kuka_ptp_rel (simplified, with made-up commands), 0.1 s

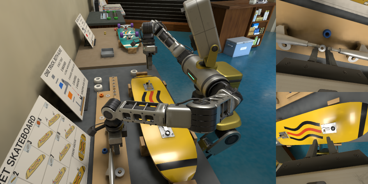R joints 135 52 -97 119 133 -87 70, 305 -134 208, 0 26 -97, -1 -97 -26, 31. L joints 115 39 -122 77 -68 80 -150, 529 265 48, 0 0 -100, -1 -100 0, 24. Torso joints 270. Base. Camera 518 749 645, -14 -82 -56, -99 17 -1

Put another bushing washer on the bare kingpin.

L: PTP_REL {A1 0.30, A2 -0.04, A3 0.15, A4 -0.07, A5 0.13, A6 0.40, A7 0.00}
L: GRIP(0.2)
